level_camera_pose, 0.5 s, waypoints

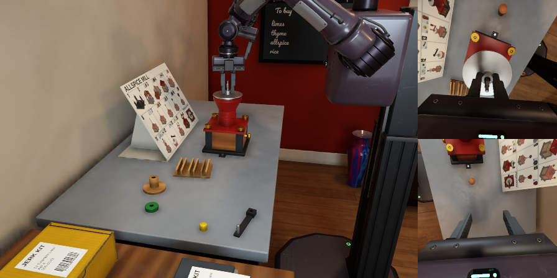R 121 251 1485, -28 95 -14, -94 -24 25, 64. L 65 330 1203, 0 100 -1, 100 0 3, 22. Base. Camera 553, 0 40 92, 100 1 0
R530563621472595486406476525064 L516583551500600499600500503022 B500500500

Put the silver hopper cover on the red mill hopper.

L516583551500600499600500503038
